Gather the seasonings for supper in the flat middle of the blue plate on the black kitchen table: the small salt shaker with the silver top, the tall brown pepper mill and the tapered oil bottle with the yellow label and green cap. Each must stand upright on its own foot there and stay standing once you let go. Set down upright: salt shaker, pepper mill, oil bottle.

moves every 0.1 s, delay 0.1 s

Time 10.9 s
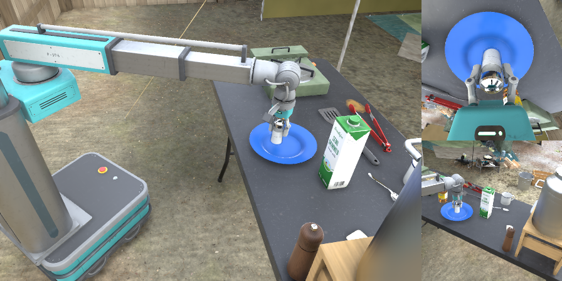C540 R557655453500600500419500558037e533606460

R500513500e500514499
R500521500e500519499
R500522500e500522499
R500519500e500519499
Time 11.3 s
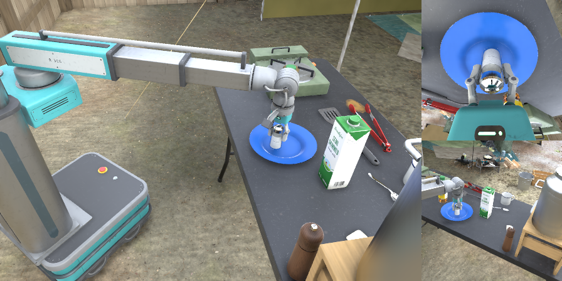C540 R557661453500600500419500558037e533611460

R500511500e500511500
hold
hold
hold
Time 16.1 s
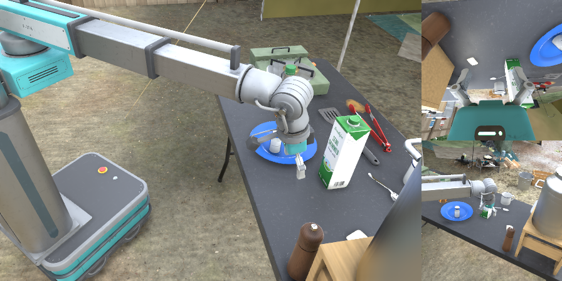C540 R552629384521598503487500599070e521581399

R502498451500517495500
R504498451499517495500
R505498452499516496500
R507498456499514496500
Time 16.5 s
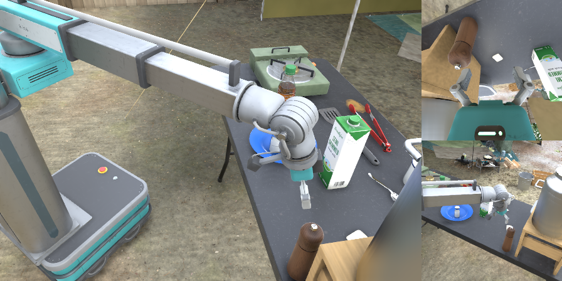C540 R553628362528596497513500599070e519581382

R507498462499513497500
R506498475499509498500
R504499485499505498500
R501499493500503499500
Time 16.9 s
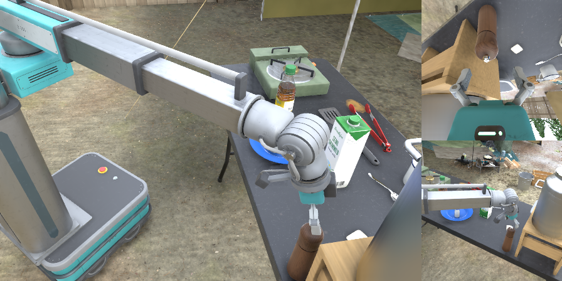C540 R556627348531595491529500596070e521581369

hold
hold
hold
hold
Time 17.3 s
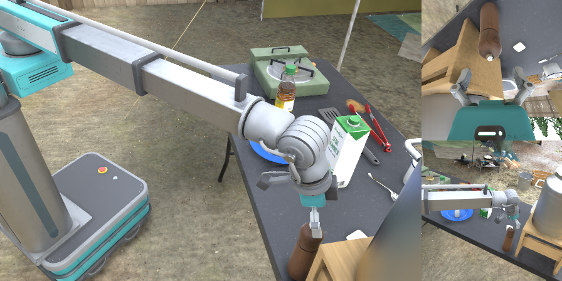C540 R556627347531595490530500595070e521581368

R500500500
R500505500e500505500
R500513500e500513500
R500521500e501519500
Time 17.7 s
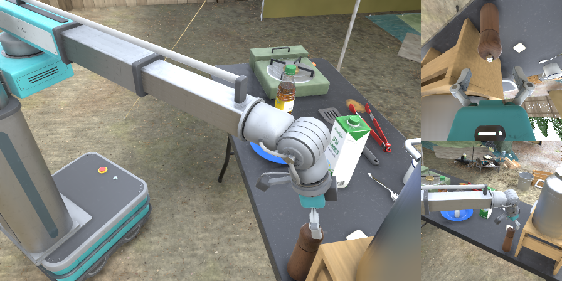C540 R556629347531595490530500595070e521582368

R500525500e502522500
R500527500e502522500
R500525500e501522500
R500520500e499521501
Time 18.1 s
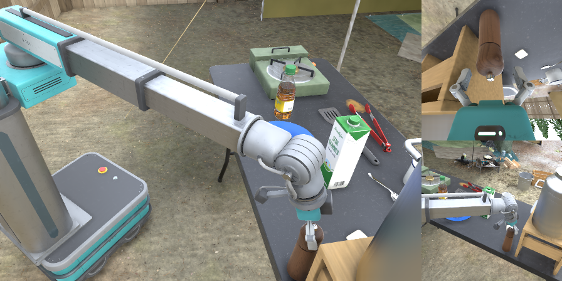C540 R556639347530595491530500595070e522591368

R500511500e499511501
hold
hold
hold
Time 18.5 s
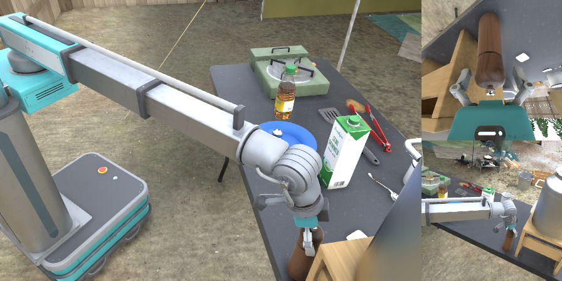C540 R556643347531595490530500595070e521597368

hold
R501500499
R502500498500500500464
R501500498
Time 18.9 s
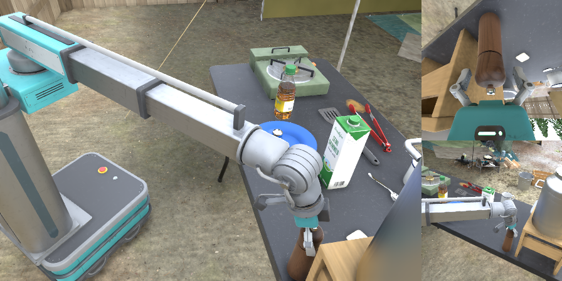C540 R556643347531595490530500595070e521596368

hold
hold
hold
hold
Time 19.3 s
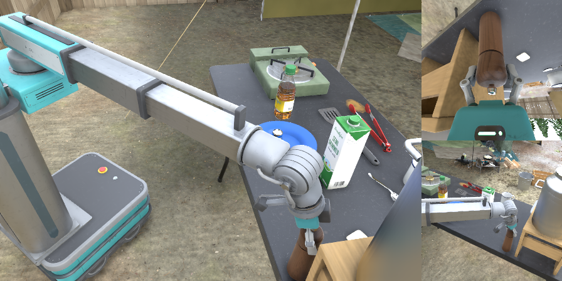C540 R556643346531595490530500595046e522596367

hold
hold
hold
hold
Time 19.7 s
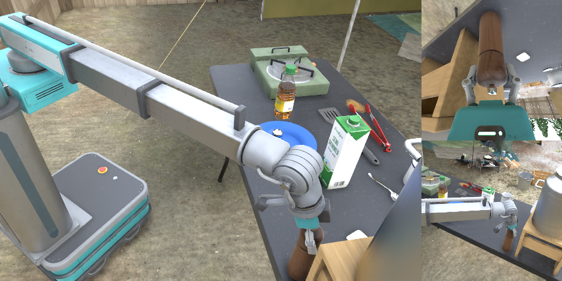C540 R556643346531595490530500595046e522596367

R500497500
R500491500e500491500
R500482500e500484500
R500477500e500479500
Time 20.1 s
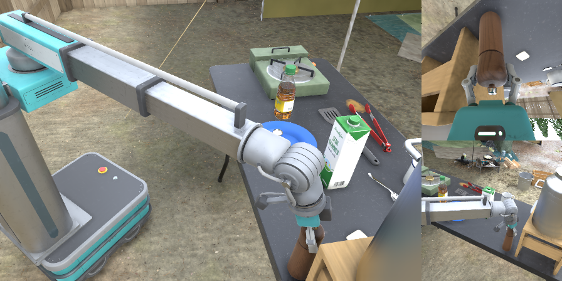C540 R556640346531595490530500595047e522595367

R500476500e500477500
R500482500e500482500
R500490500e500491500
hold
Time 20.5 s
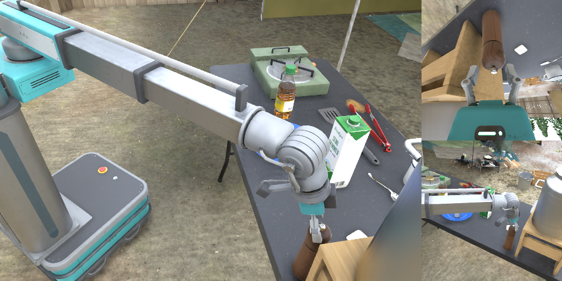C540 R556631346531595490530500595047e522586367

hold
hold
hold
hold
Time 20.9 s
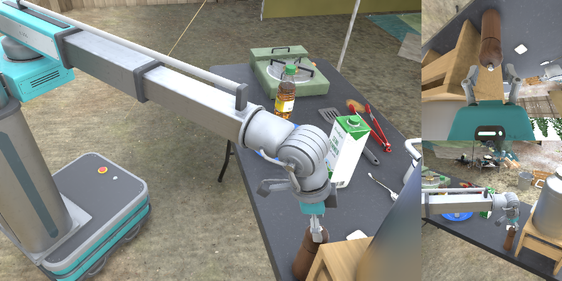C540 R556631346531595490530500595047e522585367

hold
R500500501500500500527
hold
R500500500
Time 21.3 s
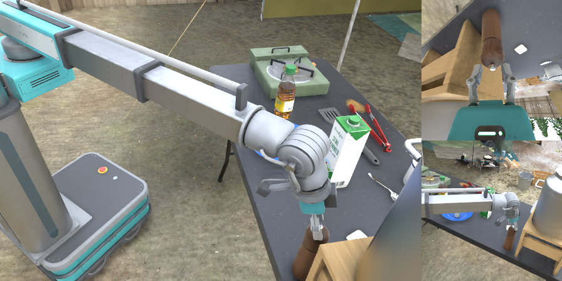C540 R556631346531595490530500595037e522585367

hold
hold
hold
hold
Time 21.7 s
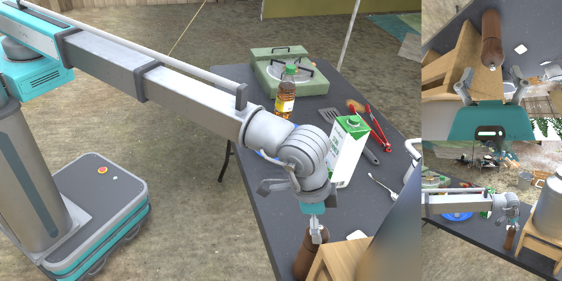C540 R556631346531595490530500595067e522585367

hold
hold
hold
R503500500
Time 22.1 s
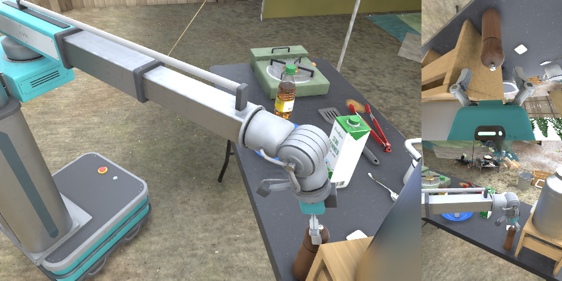C540 R556631346531595490530500595070e522585367

R506500499
R507500499
R506500499
hold
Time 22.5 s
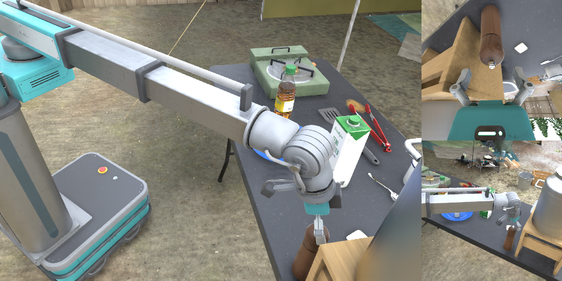C540 R558631346531595490530500595070e524585367

R501500500
hold
hold
R500502500
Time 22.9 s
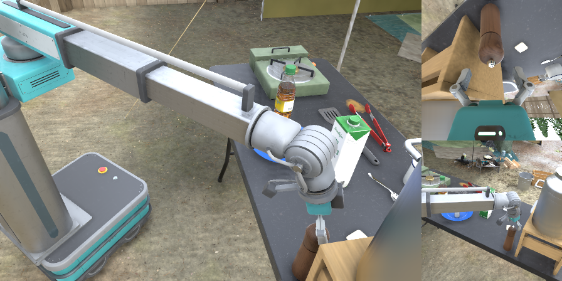C540 R559631346531595490530500595070e525585367

R500509500e500509500
R500517500e500517500
R500523500e501521500
R500523500e501522500
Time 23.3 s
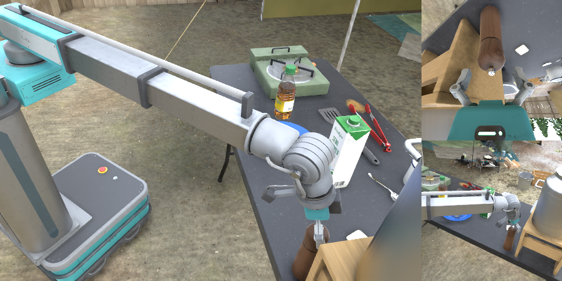C540 R559636346531595490530500595070e525589367

R500518500e500519500
R500510500e500510500
R500502500
hold
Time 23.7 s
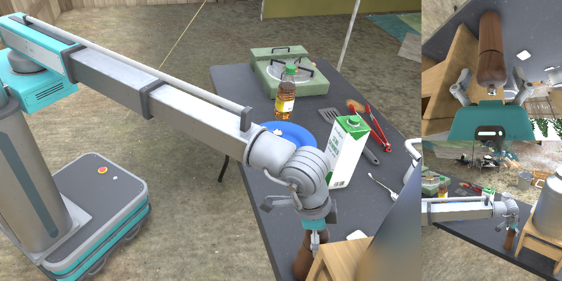C540 R559643346531595490530500595070e525597367

hold
hold
R500499500500500500464
hold
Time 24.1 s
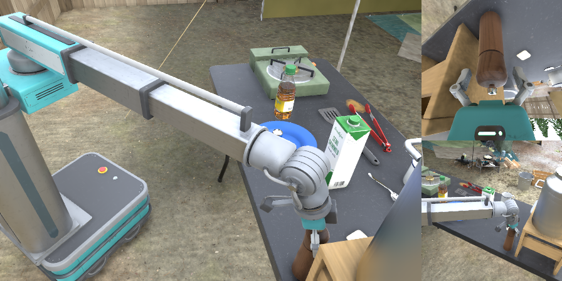C540 R559643346531595490530500595070e525597367

hold
hold
hold
hold
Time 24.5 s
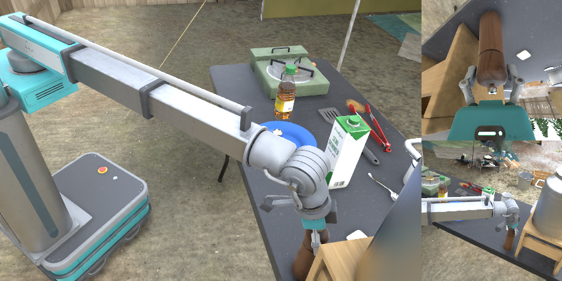C540 R559643346531595490530500595047e525596367

hold
hold
hold
hold
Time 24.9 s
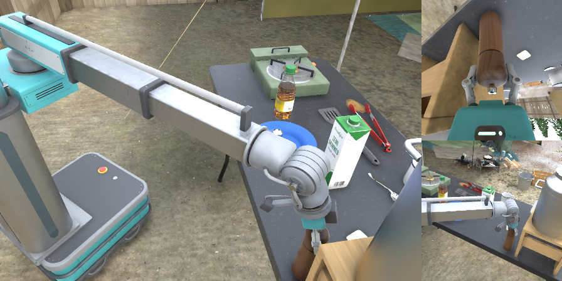C540 R559643346531595490530500595046e525596367

R500499500
R500494500e500494500
R500485500e500486500
R500478501e500480501
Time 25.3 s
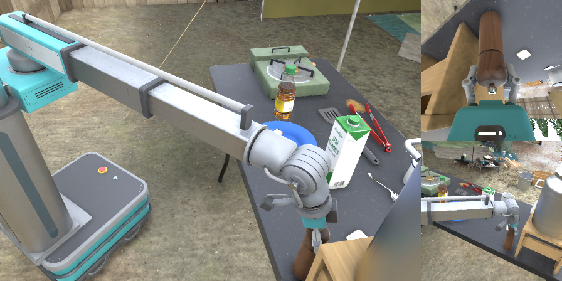C540 R559641346531595490530500595045e525595367

R500475501e500477501
R500479500e500480500
R500486500e500487500
Re500496500
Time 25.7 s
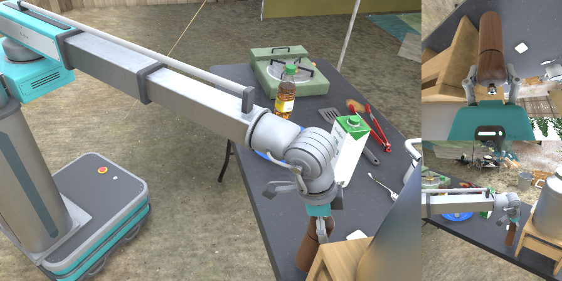C540 R559632346531595490530500595045e525586367

R500500500
hold
hold
hold
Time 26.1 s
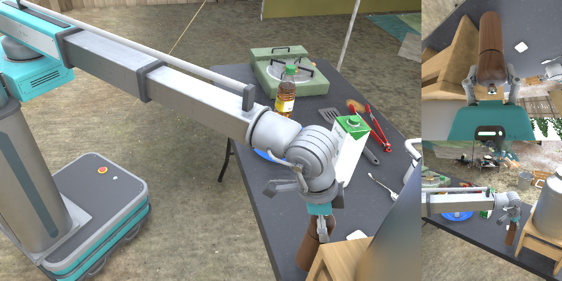C540 R559631346531595490530500595045e525585367

R501500506
R502500514
R504500526
R506500537
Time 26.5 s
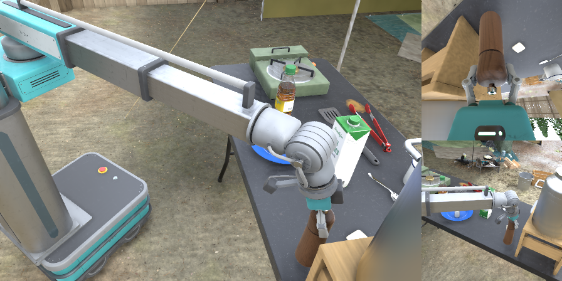C540 R560631350531595490530500595045e525585369

R507500546
R507499548
R507499550
R507499551
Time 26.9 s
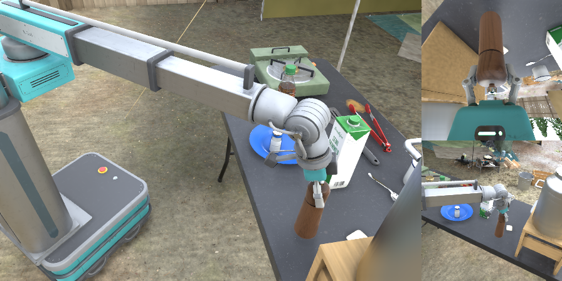C540 R563631369531594490530500595045e527585386

R507499550
R507500550
R506500550
R505500550
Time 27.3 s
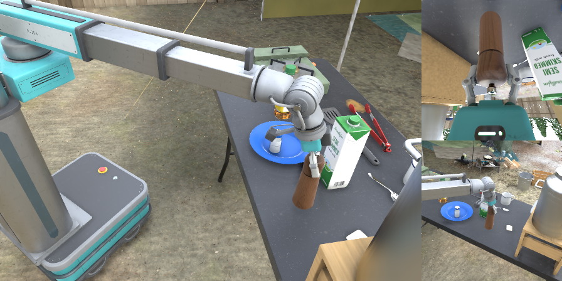C540 R566631391531595490530500595045e529585406

R505499550
R505500550
R505500550
R505499550
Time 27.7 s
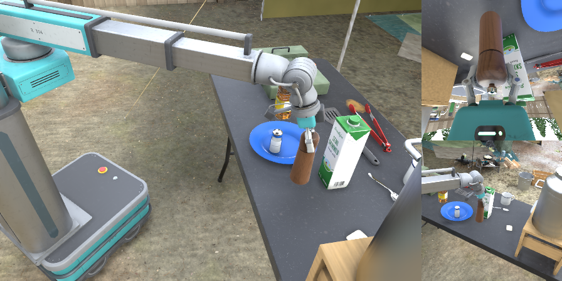C540 R569631413531595490530500595045e531585426

R505499550
R504500550
R503500549
R502500547
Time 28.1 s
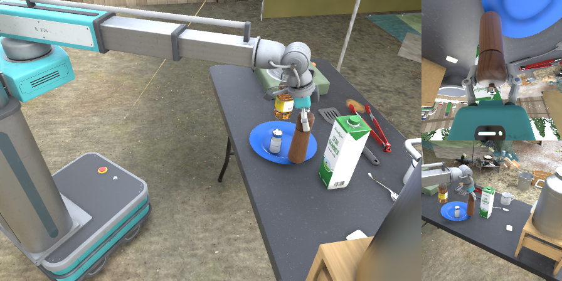C540 R571631435531595490530500595045e532585446

R502499540
R502499532
R501500521
R500500513
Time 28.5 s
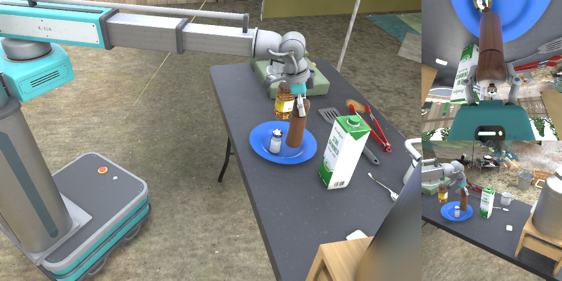C540 R572631452531595490530500595045e533585462

R500500506
hold
hold
hold
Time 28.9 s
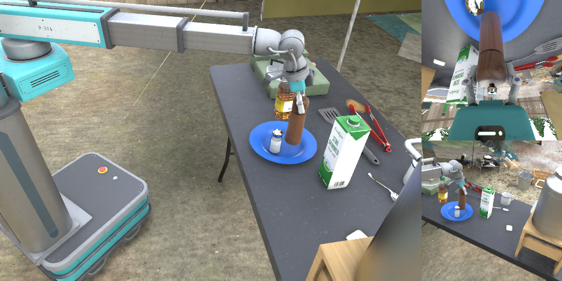C540 R572631454531595490530500595045e533585465

R500502500e500503500
R500509500e500510500
R500517500e500517500
R500522500e500521500
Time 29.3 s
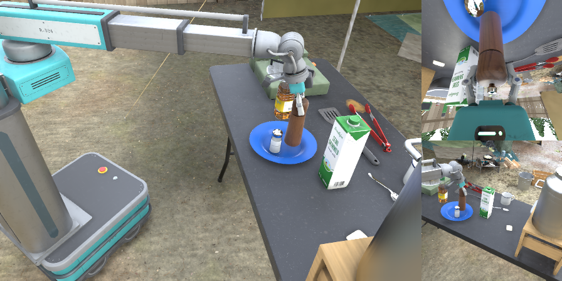C540 R572634454531595490530500595045e533587465

R499521500e500522500
R499515500e499516500
Re500507500
hold
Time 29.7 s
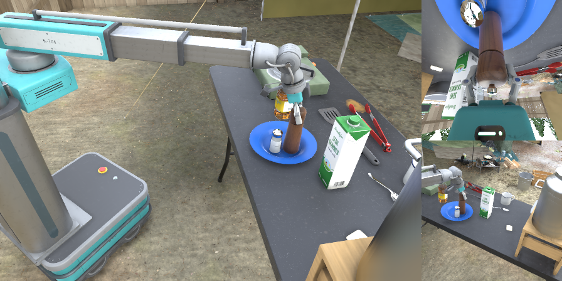C540 R572641454532594490530500595046e533595465

hold
hold
R500502500500500500524
hold
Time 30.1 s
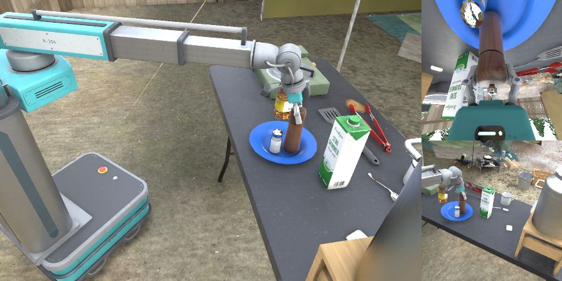C540 R572641454531594490530500595046e533595465

hold
hold
R500499500
hold
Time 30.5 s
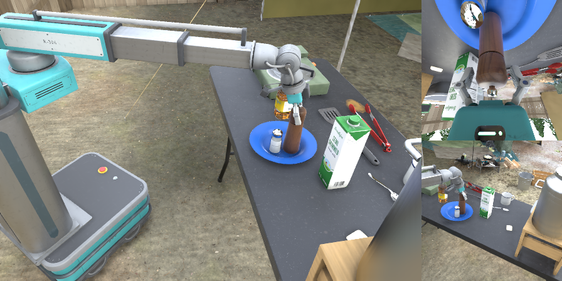C540 R572642454531594490530500595066e532596465

hold
hold
R500499500
R500494500e501495500
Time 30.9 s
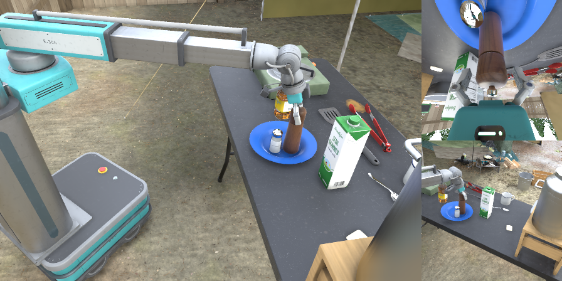C540 R572642454531594490530500595070e532596465

R500487500e501487500
R500480500e500481500
R500474500e499478500
R500471500e498477501
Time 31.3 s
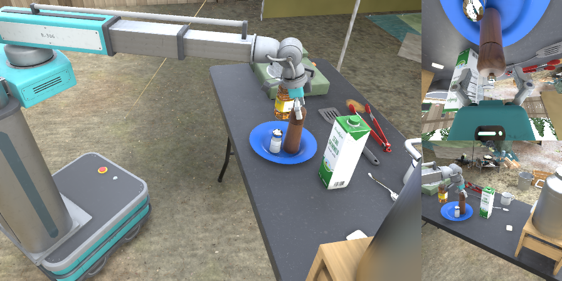C540 R572635454531594490530500595070e533591465

R500471500e498478501
R500472500e500478500
R500473500e500478500
R500473500e500478500
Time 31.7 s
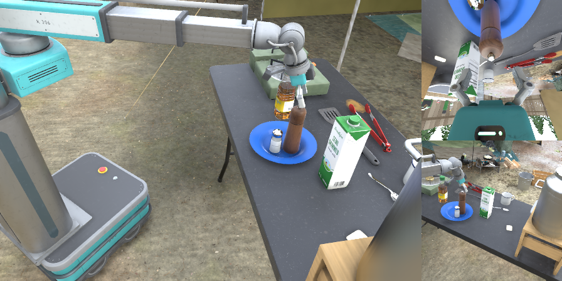C540 R572625454533594490530500595070e532580465

R500475500e501478500
R500481500e503481499
hold
hold
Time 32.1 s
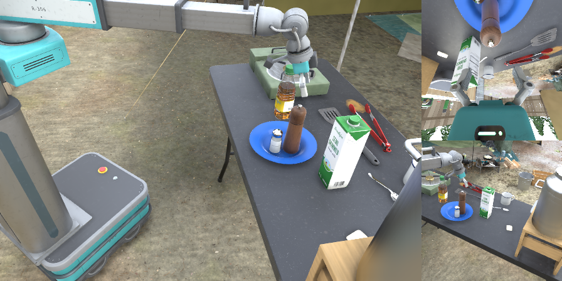C540 R572616454531594490530500595070e532571465

hold
R500501507500500502500
R500501517501500503500
R500502532502500506500
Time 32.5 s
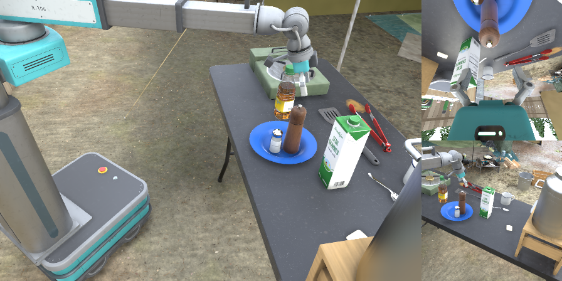C540 R572617456530595491530500595070e533571466

R500503544502500508500
R500504551503500509500
R500504553503500510500
R500503554503500510500
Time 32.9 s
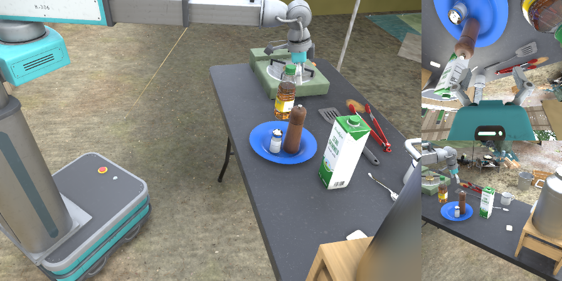C540 R572618475518598494530500595070e538570480

R500502553503500510500
R500501548503500509500
R500501540503500507500
R500500529502500505500
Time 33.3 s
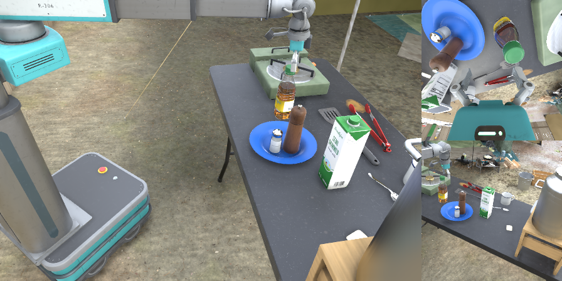C540 R573619497505600498530500595070e545570498

R500500517501500504500
R500500508
hold
hold
